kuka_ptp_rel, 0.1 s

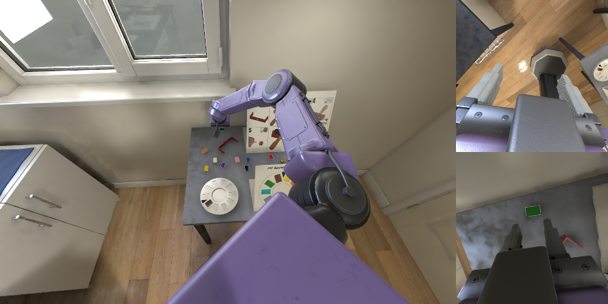R joints 101 41 32 68 83 44 -118, 619 -460 59, 28 -26 -92, -67 -74 0, 39. L joints 170 -4 -13 99 31 -85 10, 468 310 437, 0 0 -100, 0 -100 0, 94. Torso joints 789. Base. Head -42 54. Camera 105 -49 736, 44 -39 -81, -67 -74 0

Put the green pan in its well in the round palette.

R: PTP_REL {A1 -1.41, A2 -0.41, A3 0.78, A4 -2.27, A5 1.10, A6 0.02, A7 -1.57}
L: PTP_REL {A1 0.08, A2 -0.02, A3 0.00, A4 0.07, A5 0.00, A6 0.01, A7 0.00}
